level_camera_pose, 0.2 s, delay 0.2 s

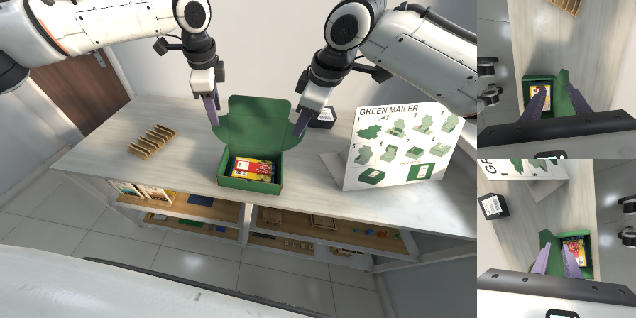R 178 289 373, 5 96 28, -49 26 -83, 30. L -72 285 435, 5 97 24, 0 -24 97, 55. Base. Head 11 49. Camera 1314, 0 75 66, 100 0 0
R544572343505596528451526417030 L482571359505597524500476597055 B500500500 E500500

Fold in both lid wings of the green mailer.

R547574354503598519472519406030 L484574368504598517514482597030
